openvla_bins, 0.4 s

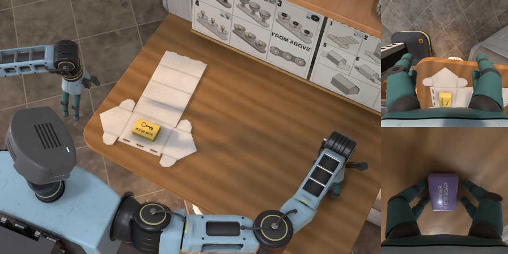R 391 155 1668, 5 47 88, -7 88 -46, 68, tips 19 -42 131, 19 42 131, -19 42 131, -19 -42 131. L -331 -89 1768, 2 47 88, 41 -81 42, 112, tips 19 66 131, 19 -66 131, -19 -66 131, -19 66 131. Camera 1582, -5 -46 -88

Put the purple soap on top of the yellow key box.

128 128 128 128 128 128 97 128 140 128 128 118 128 128 117 128 128 139 128 128 128 128 128 128 128 255 128 128 128 128 128 128 128 128 128 128 128 128
